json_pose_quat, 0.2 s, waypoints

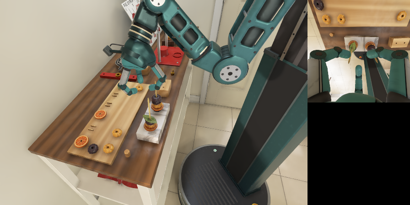R 390 -122 1020, 1 0 -100, -92 -39 -1, 43, tips 0 -30 136, 26 15 137, -26 15 136. Base. Camera 478 296 1356, -20 -70 -69, -94 34 -7
{"arm": {"position": [0.390, -0.122, 1.020], "rotation": [0.003, -0.834, 0.552, -0.002], "gripper": 0.043, "thumb": [0.000, -0.030, 0.136], "index": [0.026, 0.015, 0.137], "middle": [-0.026, 0.015, 0.136]}, "base": [0.000, 0.000, 0.000]}

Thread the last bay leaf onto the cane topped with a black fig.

{"arm": {"position": [0.397, -0.164, 1.005], "rotation": [0.002, -0.787, 0.617, -0.003], "gripper": 0.044, "middle": [-0.025, 0.015, 0.136]}}
